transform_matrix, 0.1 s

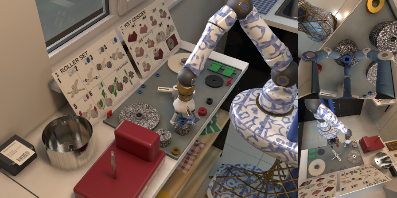R 370 262 914, -1 1 -100, 97 25 -1, 40, tips 0 -28 132, 24 14 133, -24 14 133. Base. Camera -33 1182 1961, 39 -63 -67, -84 -54 1
matrix: -0.254 0.967 -0.012 0.370 0.967 0.254 0.012 0.262 0.014 -0.009 -1.000 0.914; gripper: 0.040; thumb: 0.000 -0.028 0.132; index: 0.024 0.014 0.133; middle: -0.024 0.014 0.133
base: 0.000 0.000 0.000

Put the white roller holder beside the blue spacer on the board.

matrix: -0.283 0.959 -0.012 0.374 0.959 0.283 0.012 0.257 0.015 -0.008 -1.000 0.935; gripper: 0.048; thumb: 0.000 -0.032 0.133; index: 0.028 0.016 0.133; middle: -0.027 0.015 0.133
